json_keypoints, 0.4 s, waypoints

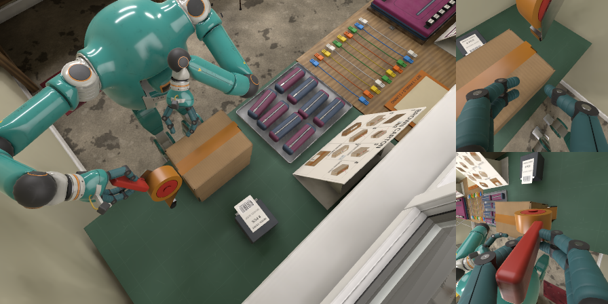R 476 -296 370, 9 56 -82, 10 -83 -55, 18, tips 0 -17 145, 12 19 147, -12 18 147. L 370 -75 243, 44 -47 -77, -73 -68 -1, 40, tips 0 29 145, 12 -28 146, -12 -28 147. Base. Camera 817 -211 1096, -30 23 -93, 64 77 -2
{"right": {"points": [464.7, -363.7, 468.5, 474.1, -280.5, 380.5, 477.9, -312.0, 359.3], "thumb": [0.0, -16.8, 144.7], "index": [11.5, 18.6, 146.6], "middle": [-11.5, 18.3, 147.1]}, "left": {"points": [316.8, -19.2, 335.4, 347.9, -95.4, 243.1, 391.5, -54.6, 243.5], "thumb": [0.0, 28.7, 145.4], "index": [11.5, -27.7, 146.3], "middle": [-11.5, -28.5, 146.8]}, "base": [0.0, 0.0, 0.000]}

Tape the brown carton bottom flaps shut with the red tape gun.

{"right": {"points": [563.8, -340.5, 450.8, 567.0, -284.3, 344.3, 569.4, -305.7, 335.5], "thumb": [0.0, -2.3, 138.6], "index": [11.5, -3.4, 137.2], "middle": [-11.5, -1.9, 138.5]}, "left": {"points": [316.1, -18.8, 335.3, 347.4, -95.1, 243.0, 391.2, -53.6, 243.4], "index": [11.5, -26.5, 146.4], "middle": [-11.5, -28.7, 147.0]}, "base": [-0.1, -0.1, 0.000]}
